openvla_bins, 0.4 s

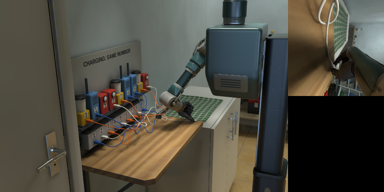R 259 126 1655, 74 65 17, 4 -30 95, 0, tips 15 36 123, 16 59 124, 7 44 67, -9 40 59, -21 39 54. Base. Camera 625, -3 -96 -29

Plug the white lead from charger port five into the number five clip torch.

128 130 129 128 128 128 0 127 121 130 126 137 131 128 129 126 127 129 127 128 129 127 128 128 128
